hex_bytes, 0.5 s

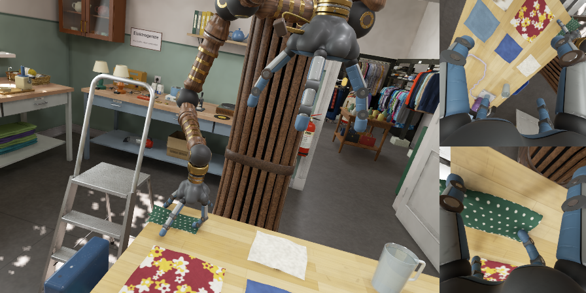R -13 657 916, -2 100 1, 82 2 -57, 138, tips 0 -126 172, 139 0 164, 0 31 177, -143 0 159. L 194 96 558, 0 100 0, -95 0 32, 195, tips 0 110 179, 110 0 179, 0 -110 179, -110 0 179. Camera 1524, 6 34 94, 99 -17 0

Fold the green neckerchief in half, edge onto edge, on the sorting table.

7C18097FE80780761C46C8008008008008008008008008008008008008027FD801800800800000800800800800800800800800800800800800
